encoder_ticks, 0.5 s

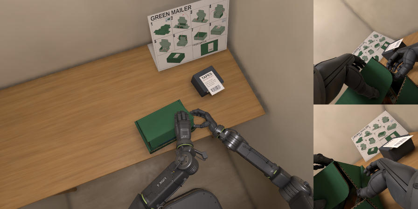R joints 13 33 -30 92 22 -8 96, 592 -146 885, 46 86 -21, 88 -47 0, 44, tips 13 11 104, 17 68 105, 4 67 106, -10 68 102, -23 69 92. L joints 49 14 -69 97 -5 -59 56, 580 -84 947, 50 -16 -85, -77 37 -52, 71, tips 14 3 104, 18 -81 105, 4 -81 105, -11 -81 102, -23 -79 90. Torso joints 738. Base. Camera 425 103 1788, 31 -13 -94, -40 -92 0
2199,2426,1705,3095,2300,1962,3139,44,13,11,104,17,68,105,4,67,106,-10,68,102,-23,69,92,2604,2205,1268,3151,1989,1380,2689,71,14,3,104,18,-81,105,4,-81,105,-11,-81,102,-23,-79,90,738,0,0,2048

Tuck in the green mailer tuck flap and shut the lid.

2199,2424,1702,3087,2299,1972,3137,43,7,12,104,17,68,105,4,67,106,-10,68,102,-23,69,91,2662,2187,1297,3074,2237,1356,2622,70,11,2,104,18,-81,105,4,-81,105,-11,-82,102,-23,-81,89,740,0,0,2048
